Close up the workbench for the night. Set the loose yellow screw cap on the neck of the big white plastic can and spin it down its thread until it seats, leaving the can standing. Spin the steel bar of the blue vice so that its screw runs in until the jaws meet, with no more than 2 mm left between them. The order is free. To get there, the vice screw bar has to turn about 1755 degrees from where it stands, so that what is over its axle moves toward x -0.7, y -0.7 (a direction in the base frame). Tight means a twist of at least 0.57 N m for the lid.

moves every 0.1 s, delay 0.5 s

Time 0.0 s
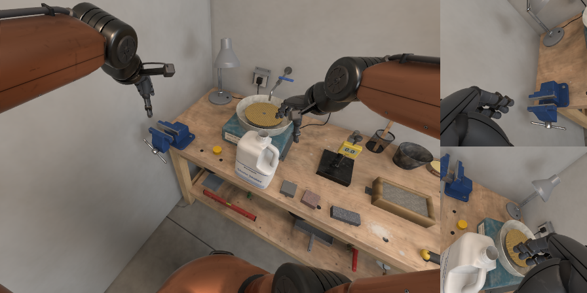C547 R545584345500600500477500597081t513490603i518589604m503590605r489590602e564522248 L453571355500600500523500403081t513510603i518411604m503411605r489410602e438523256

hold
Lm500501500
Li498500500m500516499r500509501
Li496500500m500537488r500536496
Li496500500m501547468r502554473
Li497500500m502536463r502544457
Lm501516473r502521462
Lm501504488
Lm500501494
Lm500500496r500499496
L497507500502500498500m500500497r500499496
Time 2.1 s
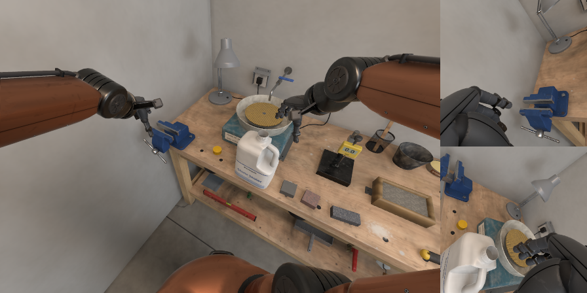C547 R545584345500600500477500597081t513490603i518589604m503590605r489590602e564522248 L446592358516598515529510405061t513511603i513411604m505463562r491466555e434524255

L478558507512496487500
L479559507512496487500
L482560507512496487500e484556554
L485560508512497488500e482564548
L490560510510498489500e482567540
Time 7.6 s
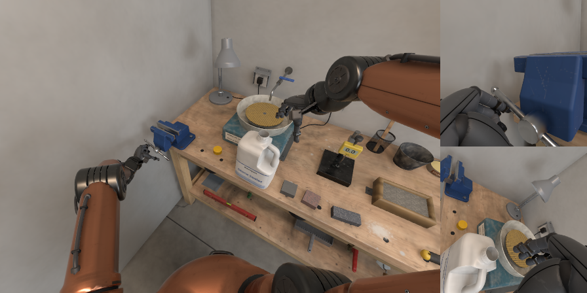C547 R546584345500600500477500597081t513490603i518589604m503590605r489590602e565522247 L418672401554562556552527419059t513511603i509414604m505463562r491466555e429599309

L520546492i506509505e510537507
L504551500i503514507
L488549511i500520510
L476544520i497525512
R499501505 L466529529i491526511
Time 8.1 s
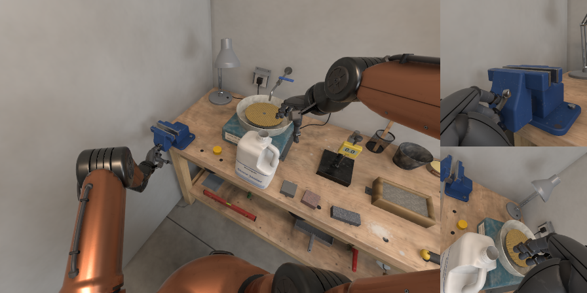C547 R546584345500600500477500597081t513490603i518589604m503590605r489590602e564522248 L437670391554561558553529420068t513511603i511397597m505463562r491466555e438583311

L460512532i489520506
L458486524i491508501
L464466517i494498499
L478452511i495490498
R502500500 L496445506i496484497e504449506
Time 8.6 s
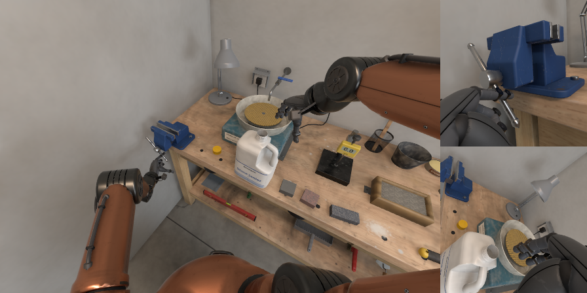C547 R545583345500600500477500597081t513490603i518589604m503590605r489590602e564522249 L432690395553560560552533421061t513511603i524410604m505463562r491466555e436606313

L516447497i498481496
R502500500 L530453489i499481495
L537466484i500484494
L539481484i501488495
L534494487i503493497
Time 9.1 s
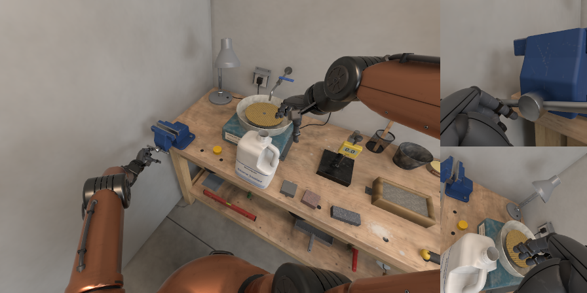C547 R545583345500600500476500597081t513490603i518589604m503590605r489590602e565522247 L417680403554562557552528419052t513511603i510429608m505463562r491466555e428608309

L525501491i504497499
L514502494i505500501
Li504501501
R500499499 L501500499i503502501
Li501504502
